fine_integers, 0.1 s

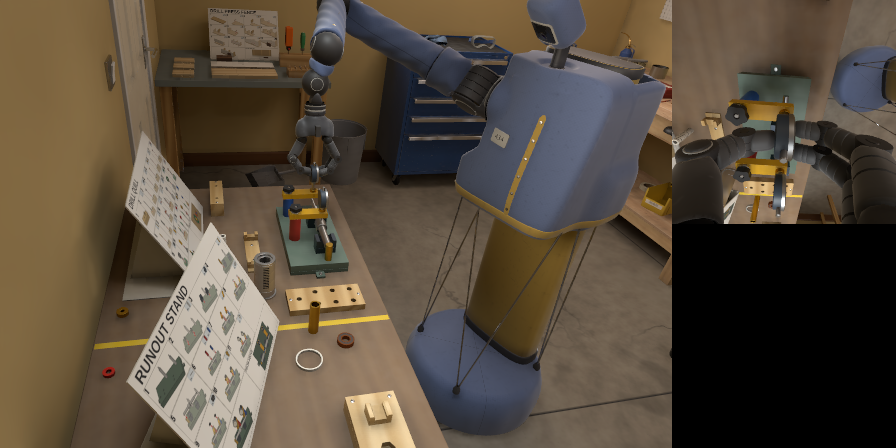R 643 -313 169, 6 18 -98, -93 36 1, 16, tips 0 -20 158, 15 19 160, -15 19 160. Base. Camera 1402 783 845, -52 -67 -53, -82 57 8
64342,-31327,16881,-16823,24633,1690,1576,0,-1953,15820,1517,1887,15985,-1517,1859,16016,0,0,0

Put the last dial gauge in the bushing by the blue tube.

64276,-31270,16055,-16814,24617,1672,111,0,-1395,15547,1517,1415,15782,-1517,1299,15780,0,4,0
